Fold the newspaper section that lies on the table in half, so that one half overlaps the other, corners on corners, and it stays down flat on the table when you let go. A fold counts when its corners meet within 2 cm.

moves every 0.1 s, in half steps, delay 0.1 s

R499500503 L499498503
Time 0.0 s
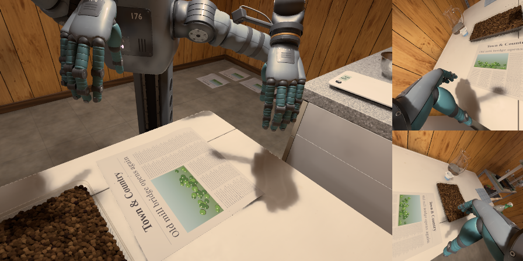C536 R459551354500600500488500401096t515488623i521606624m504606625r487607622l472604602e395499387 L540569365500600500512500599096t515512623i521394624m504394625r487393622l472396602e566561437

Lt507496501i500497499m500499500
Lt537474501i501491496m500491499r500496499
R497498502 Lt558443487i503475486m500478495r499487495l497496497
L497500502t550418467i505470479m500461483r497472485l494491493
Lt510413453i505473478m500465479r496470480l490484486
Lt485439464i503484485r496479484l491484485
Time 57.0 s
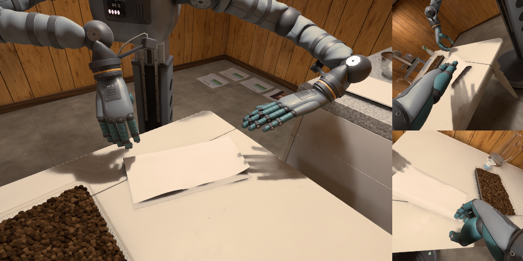C536 R464586368512596524525521405038t515522625i522571626m503578628r488572622l473574609e384529379 L556592375484598487598517512029t555396575i526357597m505347602r483355597l460376585e565538440

R498452504m501493498
hold
hold
R498502501
hold
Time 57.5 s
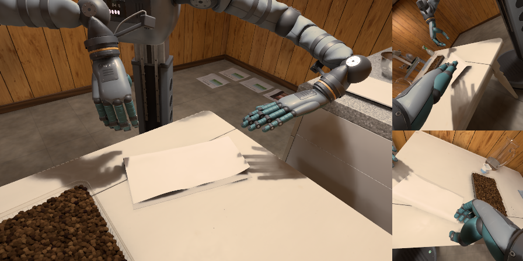C536 R464580368512596524525521406034t515522625i522571626m504571626r487572621l473574609e384526378 L556592375484598487598517512029t555396575i526357597m505346602r483355597l460376585e565538440

hold
hold
hold
hold
hold
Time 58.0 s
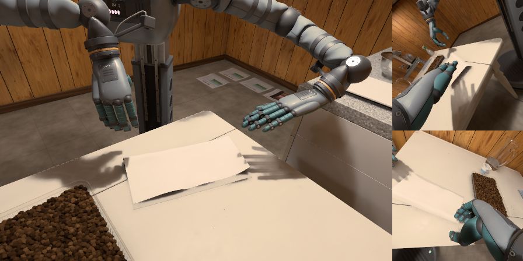C536 R464580368512596524525521406034t515522625i522571626m504571626r487572621l473574609e384526378 L556593375484598487598517512029t555396575i526357597m505346602r483355597l460376585e565538440

hold
hold
hold
hold
hold
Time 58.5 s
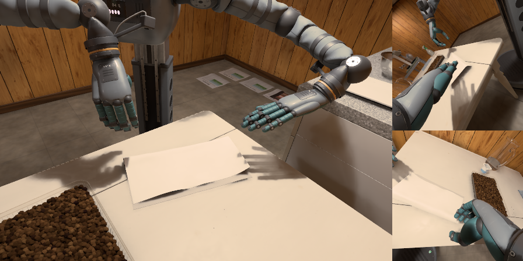C536 R464580368512596524525521406034t515522625i522571626m504571626r487572621l473574609e384526378 L556593375484598487598517512029t555396575i526357597m505346602r483355597l460376585e565538440

hold
hold
hold
hold
hold
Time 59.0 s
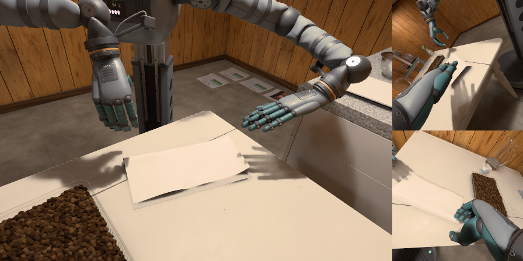C536 R464580368512596524525521406034t515522625i522571626m504571626r487572621l473574609e384526378 L556593375484598487598517512029t555396575i526357597m505346602r483355597l460376585e565538440

hold
hold
hold
hold
hold
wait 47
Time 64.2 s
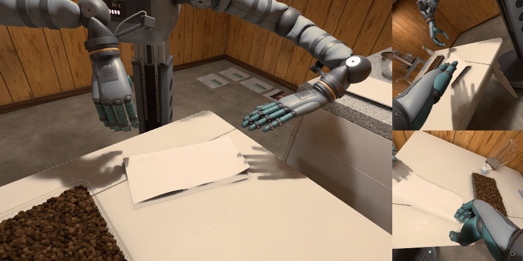C536 R464580368512596524525521406034t515522625i522571626m504571626r487572621l473574609e384526378 L556593375484598487598517512029t555396575i526357597m505346602r483355597l460376585e565538440

hold
hold
hold
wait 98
R521500508501498497500 L498498501502498499500
R547500517500496493500 L498500501503494501500
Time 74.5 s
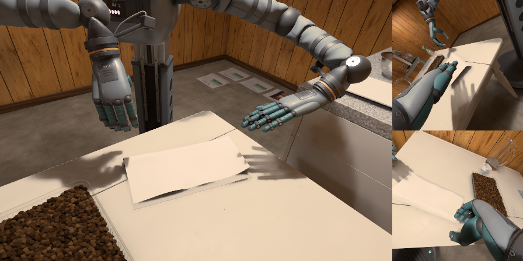C536 R464580368512596524525521406034t515522625i522571626m504571626r487572621l473574609e384526378 L556593375484598487598517512029t555396575i526357597m505346602r483355597l460376585e565538440

R571502526503494489500 L500502500503490501500
R585504531504492486500 L500502500503490501500
R594506533504494484500 L500502500503490501500
R594508533504496484500 L499504498503488501500
R592512534505498485500 L498506497503488501500
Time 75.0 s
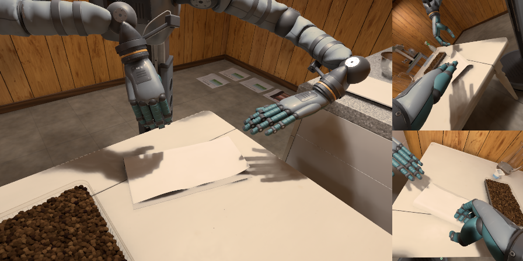C536 R487581376521593529533521408034t515522625i522571626m504571626r487572621l473574609e403532374 L556593374485598489596518521029t555396575i526357597m505346602r483355597l460376585e565539441

R590514535505500485500e573558513 L497510495504488500500
R589520533506502483500e570564521 L498514492505488501500
R588526534506504483500e566554526 L497516488503490501500
R585534534504504484500e563562537 L494520485
R578540533504504484500e558570547 L488522484500498500500
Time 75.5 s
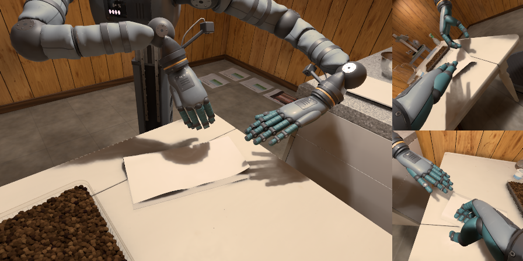C536 R513587385534588534535521409034t515522625i522571626m504571626r487572621l473574609e422547380 L556598371485598491593517532029t555396575i526357597m505346602r483355597l460376585e565540439

R550542522503502489500e537560543 L483522482
R520540507e515536529 L481522483
R505540492e506520518 L479520484
R503540489e505518516 L477520485
R501542490e503512510 L482516490
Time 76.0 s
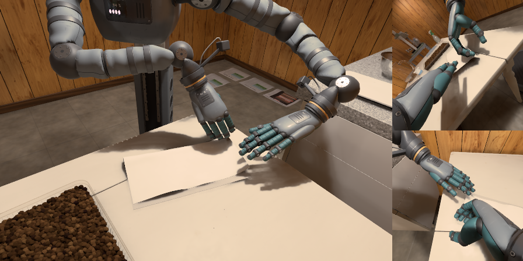C536 R523598387540585535536521409034t515522625i522571626m504571626r487572621l473574609e427557388 L552604366485598491593517532029t555396575i526357597m505346602r483355597l460376585e565541434

R501540495 L487516494
R499526498 L490536494
Rm500501500r499505503 L492556495
Rr499507504 L500554496
R496520505r498509504l499503500 L504540500
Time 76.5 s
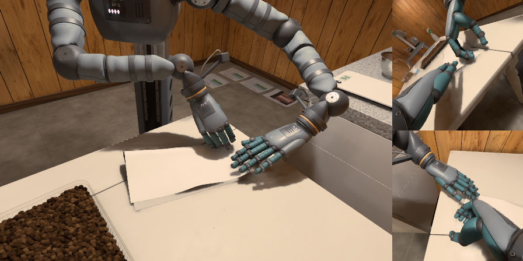C536 R524602385541585533536519409034t515522625i522571626m504570625r489566619l473572609e427558388 L549613364485598491593517532029t555396575i526357597m505346602r483355597l460376585e564545430

Rr498510505 L503522505
Rm500502500r497512505l498504501 Lm499503504
Rr497513505l498504501 Lm499505506
Rr497514505l498505501 Li501503504m499506507r500502501
Rr497515505 Li501504504m499507508
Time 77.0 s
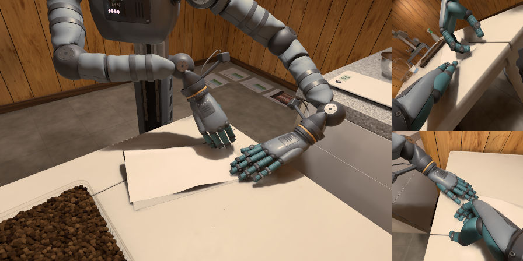C536 R524602385540585533536518408034t515522625i522571626m504571625r488566620l473572609e428557388 L549617364483598490593520532032t555396575i526354594m505343597r482354596l460376585e562549428

Rr497516505 Li501504505r501502502
Rr497517505l498505499 L502508503m499507509
Rr497518505 Li501504505m499508509
Rr496519504l498505499 Lm499509509
R495516503m500500501r496520504 Li501505505m499509509
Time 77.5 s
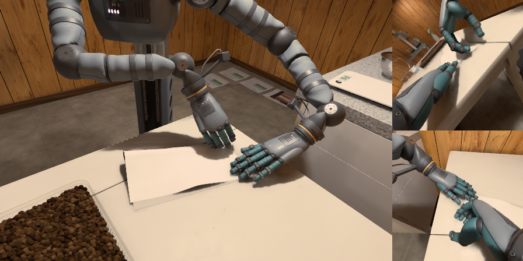C536 R524602385540586532536518408034t515522625i522571626m504572625r488567620l472576609e428557388 L549617364482598489592521532031t555396575i526355595m505344599r482355597l460376585e562549428

R490490503r496521504l500501500e491514508 Lm499509510r501501501
R479468501504500502500r496521504l500499500e485508502 Li501505505m499510510
R458464492497498511500m500499500l501497500e477490485 Lm499510511
R443476490494496517500r499506500l501497500 Li501505506
R457508490r501500500l501497500 Li501505506m499511511
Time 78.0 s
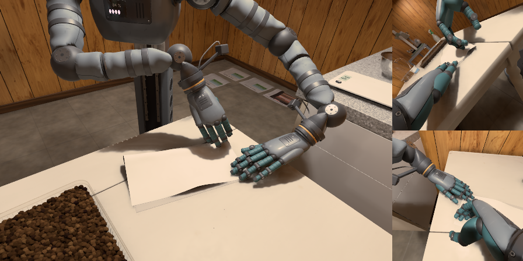C536 R517597385534588532535520409034t515522625i522571626m504572626r484588625l472576609e424556386 L549617363481598489592521532030t555396575i527356596m505345600r482356598l460376585e562549428

R479534492r503490499 Lm499511511
R491546493r503486499 Lm499511511
R498542497r502485498 Lm499511511r500499500
R496534505r500486497 Lm499511512r500499499
R495520512r499489498
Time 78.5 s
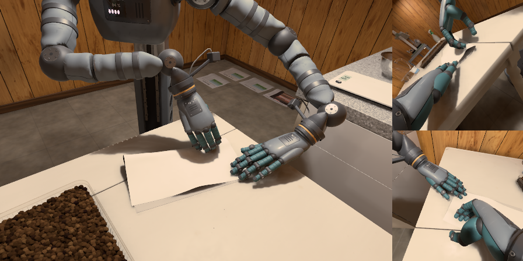C536 R514602381533590530536518408034t515522625i522571626m504571626r489577622l473574609e421558386 L549617363482598489592521532030t555396575i527357597m505346601r483356598l460376585e562549428

R491492512r499490499
R479468508506500506500r498490499l500501501 Lr500501500
R460458496499498514500r499495500l499500501 L503510505m497512512
R448476491494496522500r499504501e487476482 Lr499500499
R460508491495496515500r500506502e486496496 Li499504504r499500499
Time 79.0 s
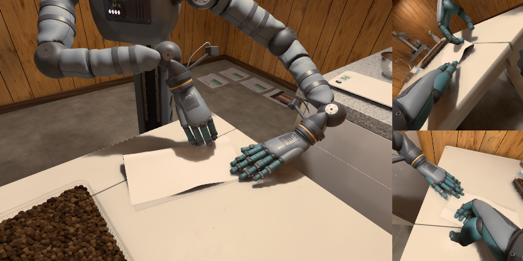C536 R507597381525592530535520409034t515522625i522571626m504571626r488565620l472574610e418553383 L549617363481598489592522531029t555396575i528357598m506346602r483357600l460376585e562549428

R479534492 Lm496512511r499500498
R493548492 Lr499497493
R501542495r500501500 Lr500499496
R499526498m500501500r500502500 Li500503503r500497494
R497512502i499502500m500505501r499506502 Lr501500500
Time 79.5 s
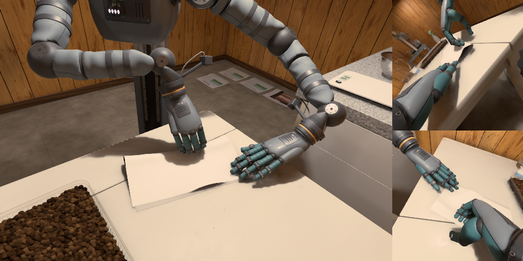C536 R503604378521594528536519409031t515522625i521569625m504567624r488567619l472574610e417555384 L549617363481598489592521531029t555396575i526358598m504347602r482356597l460376585e562549428

R492486502r499507503l500500499 Li501502503r501501503
R481462500502502503500m499507502r499508503
R455458491497498511500r499506502 Li501503503r500500501
R439476487494496517500m500501500r500502500 L501510506m498512513
R454508490m500498500r500498499
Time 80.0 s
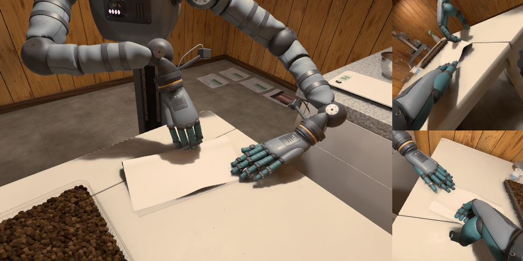C536 R496597377514595526535520409035t515522625i521572625m504574626r487575623l472574609e412550381 L549617363481598489592522532030t555396575i527356597m504346601r483356598l460376585e562549428

R479536492e486514508 Lm498513513
R493548492m500498500r500498499e495522512
R499542494r500499500e502518511
R497526499r500499500
R495512503502500503500
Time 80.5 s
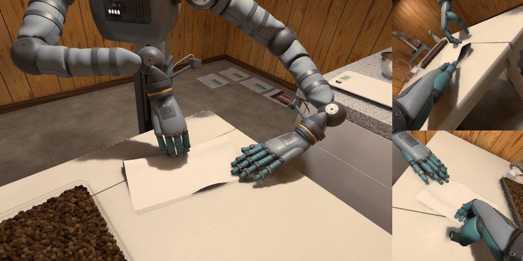C536 R493604374512596525536519409031t515522625i520569625m504568624r487569620l472574609e410553382 L549617363481598489592522532029t555396575i527357597m504346602r483356598l460376585e562549428

R490486503i501503501m500505502r500504502e498482489 Lm499513512
R478464499i501503501m500505502r500504502 Li501502502
R450458490501500502500m500504501
R434474486m500501501
R451508487i500499500m500499500r500499500
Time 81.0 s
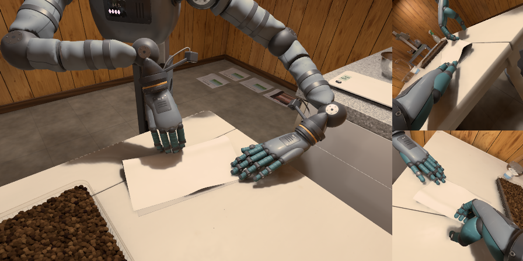C536 R485598372509596525535520409035t515522625i521572626m504573626r488573622l472574609e402547380 L549617363481597489592522532029t555396575i527357597m504346601r483356598l460376585e562549428

R478534490m500498499 Lm499513513
R493546492 Li500501502
R500542496
R500526500
R497516506i499503500 Lm500514513
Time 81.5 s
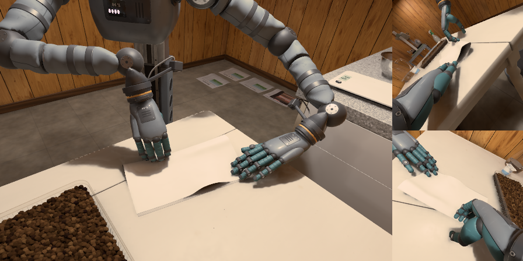C536 R481604369510597524536519409030t515522625i521568625m504568623r488568620l472574609e399549381 L549617363481598489592521532030t555396575i527357597m503346601r483356598l460376585e561549428

R497504506i499504500m499505502r500505502
R497490506504500502500i499505500m499506503
R497478506r500505501
R495462508 Li500502502m500514513
R491444505i500499500m500502500r500501500
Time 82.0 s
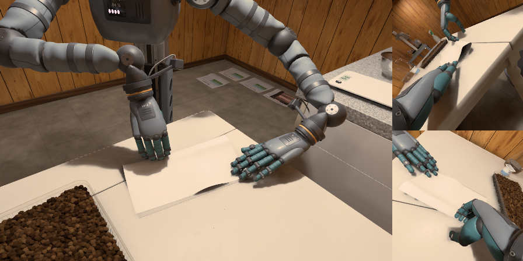C536 R480601370509596525535520409035t515522625i520573625m503573626r488573622l472574609e399547380 L549617363481597489592522532030t555396575i527356597m504346601r483356598l460376585e562549428

R482432501m500499499r500498500
R464424498e468468493 Lm501514513
R455430494m501498499
R470462497 Li499502502m501514514
R491490501
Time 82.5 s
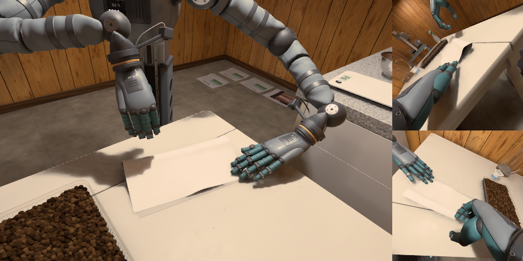C536 R473583369509596525535520409034t515522625i520572625m504572625r488572622l472574609e392539378 L549617363481598489592522532029t555396575i527357597m504347602r483356598l460376585e562549428

R501500502 Lm501514514
hold
hold
Lm500515514
hold
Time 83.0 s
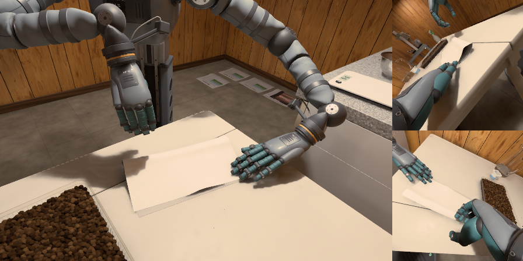C536 R473583369509596525535521409034t515522625i520572625m504572625r488572622l472574609e392539378 L549617363481598489592522532029t555396575i527357597m504346602r483356598l460376585e562549428

Li499501501
hold
hold
L501506506
L499498505e510482501
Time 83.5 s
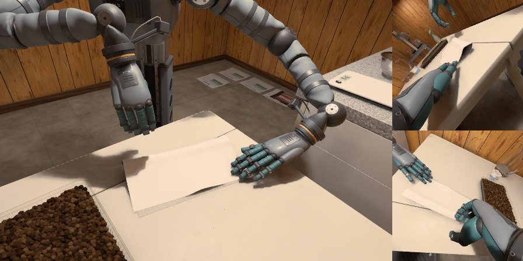C536 R473583369509596525535521409034t515522625i520572625m504572625r488572622l472574609e392539378 L549617363481598489592522532029t555396575i527357597m504346602r483356598l460376585e562549429

L499494505m501515513
L499492505i500499500
L500490504m501511510
L500486504i501500499m501509507
L499476505m500506505
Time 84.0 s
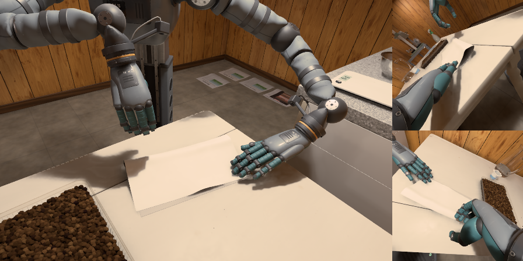C536 R473583369509596525535521409034t515522625i520572625m504572625r488572622l472574609e392539378 L549614363483598490593519532026t555396575i526356597m505354609r483356598l460376585e564546430

L502464508m500503502
L521444525i500501500m500497497
L539430547i500501500m500491493
L545428564i500497496m499491492
L544436571m499493494e489504555
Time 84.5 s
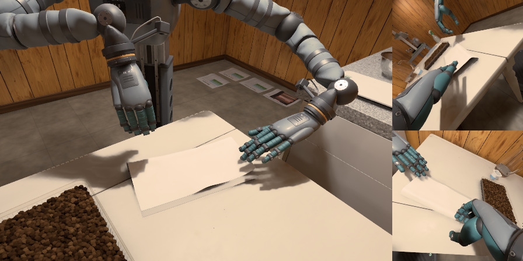C536 R473583369509596525535521409034t515522625i520572625m504572625r488572622l472574609e392539378 L554603368485598491593517532023t555396575i526361603m505355609r483356598l460376585e565540436

L534454566m500496496e481524546
L523470554e483522531
L511486531m500499499
L503496512
hold
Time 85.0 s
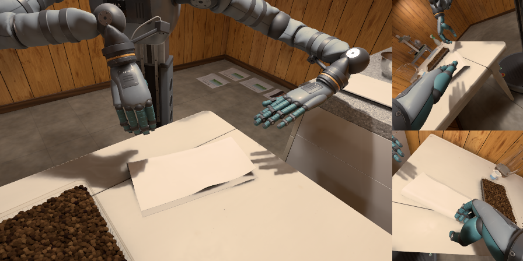C536 R473583369509596525535521409034t515522625i520572625m504572625r488572622l472574609e392539378 L562592383485598491593517532028t555396575i526360601m504347602r483356598l460376585e562543447

hold
R519500500498498497500t500497500i501503500m500503500r500503500l500503500
R544500500495494491500t500494500i501506500m500506500r500506500l500506500
R566502501495490487500
R581506503493488483500i500503500
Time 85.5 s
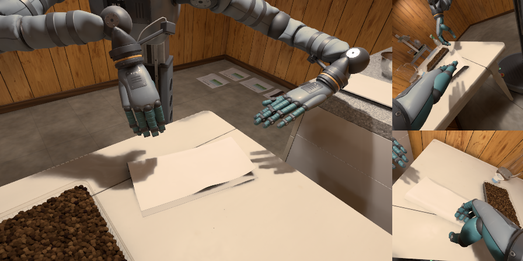C536 R482583369513596523540516410044t515518625i521577625m504577625r488577622l472579609e397540377 L562592383485598491593517532028t555396575i526360601m504346602r483356598l460376585e562543447

R586510508492486482500
R586512512492486482500 L497498502
R585514515490488483500
R586516519490488483500
R581520527490488483500e555534519
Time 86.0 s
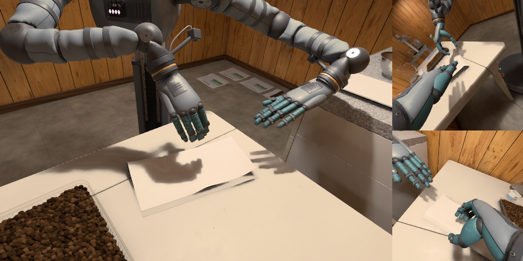C536 R506587371526595518553502415046t515516625i521577625m504577625r488578622l472580609e413545378 L562592383485598491593517532028t555396575i526360601m504346602r483356598l460376585e562543448

R575524537490488483500
R572530543493488483500e550546533
R565534543492490486500e547554544
R539538531495494491500e533552543
R515540514e514542536
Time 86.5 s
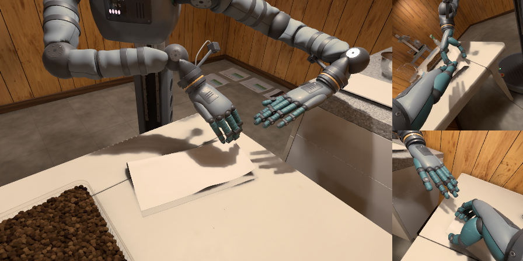C536 R525596381535592515560490421046t515516625i521577625m504578625r488578622l472580609e425558388 L562592383485598491593517532028t555396575i526360601m504346602r483356598l460376585e562543448

R502540503e505528525
R498534501
R497520502
R497506502
hold
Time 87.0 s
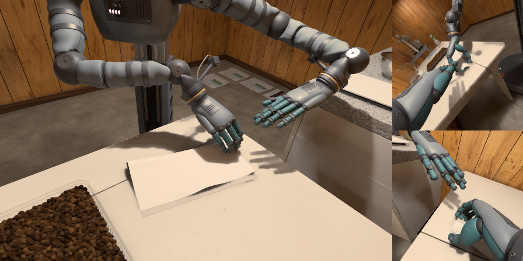C536 R525603381536592515560489421046t515516625i521577625m504577625r488578622l472580609e425562391 L562592383485598491593517532028t555396575i526360601m504346602r483356598l460376585e562543448

hold
hold
hold
hold
R498502501t500506500i500496500m500496500r500495500l500494500
Rt500511500i500490500m500490500r500490500l500488500
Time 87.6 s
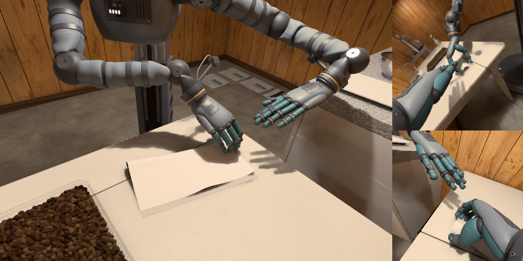C536 R525603381536592515560489421046t515517625i521577625m504577625r488578622l472579609e425562391 L562592383485598491593517532028t555396575i526360601m504346602r483356598l460376585e562543448

R497502502t500513500i500488500m500488500r500488500l500487500
Rt500510500i500489500m500489500r500489500l500494500
Rt500506498i500497499m500499499r500495500l500497500
Rt501515496i500493498m500497499r500494499l500496500
Rt502522492i499490497m500495498r500495499l500495500
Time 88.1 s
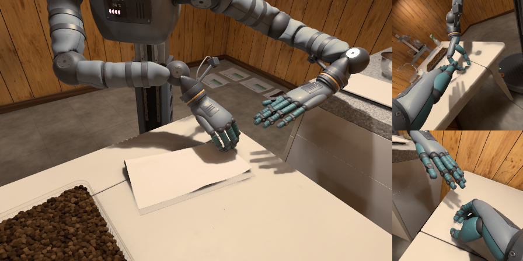C536 R525603381536592515560489421019t516531624i521564625m504565625r488565622l472567609e424562391 L562592383485598491593517532028t555396575i526360601m504346602r483356598l460376585e562543448

Ri499490497
Rm500496499l500498500
Rt500507498i500495499r500497500l500498500
Rt500505499
Rt499503499i500496499r500496500l500498500
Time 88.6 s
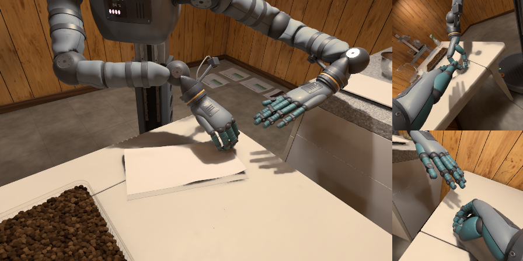C536 R525603381536592515560489421000t517544620i521559624m504559623r487561622l472561609e424562391 L562592383485598491593517532028t555396575i526360601m504346602r483356598l460376585e562543448

Rt499500500i500497499m500500501r500496499l500498500
Rt499498501i500499500m500501501
Rt499496502i500500501
Rt499495502i500502501m500501501r500497500
Rl500499500
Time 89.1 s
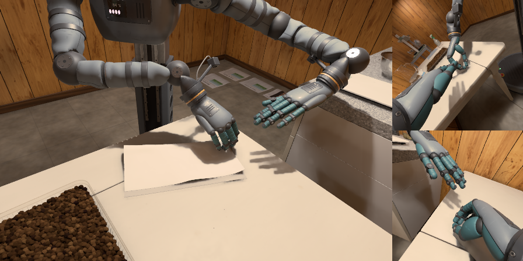C536 R525603381536592515560489421003t517541622i521558625m504560624r487558622l472559609e424562391 L562592383485598491593517532028t555396575i526360601m504346602r483356598l460376585e562543448

Rt499497501
Rt499497501
Rt499497501i500501500m500501500
R499498503t499492501i500506501m500505501r500506500l499506501
R499496503t499484501i500514501m500512501r500512500l499516501
